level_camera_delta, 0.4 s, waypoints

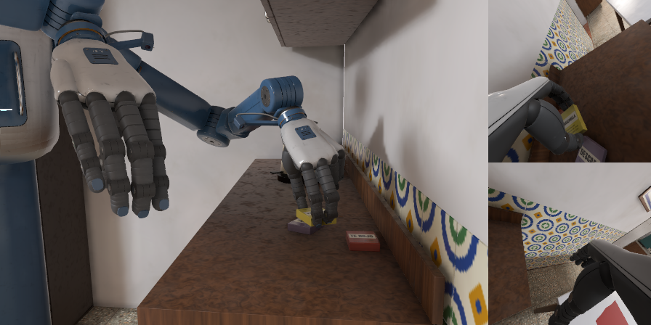R -155 110 515, 0 100 0, 60 0 -80, 136, tips 21 -15 175, 30 148 177, 6 149 178, -18 150 173, -40 147 146. L 141 240 836, 16 98 7, -29 -2 96, 70, tips 22 -20 176, 34 -111 178, 9 -111 178, -14 -60 80, -31 -60 73. Camera 310, 0 16 99, 100 2 0

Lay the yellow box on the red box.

R500500500 L555499482498546500486t501490499i499505499m500505499r499498499l500500500
